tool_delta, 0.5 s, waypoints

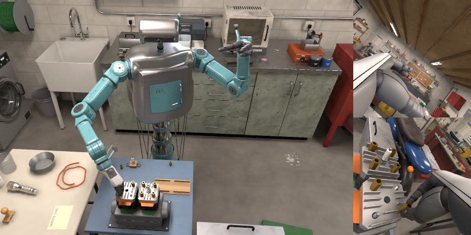R -261 1028 755, 0 100 0, 66 0 -75, 3, tips 16 34 125, 16 59 125, 7 45 69. L 222 463 1017, -80 -5 -60, -59 27 76, 96, tips 15 12 123, 21 -106 124, 4 -106 125. Base. Camera 2015, 0 62 78, 100 0 0

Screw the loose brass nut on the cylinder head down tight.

R500500499500499500499t488502500i512500500m500500499 L501500500500500500500 B500500500
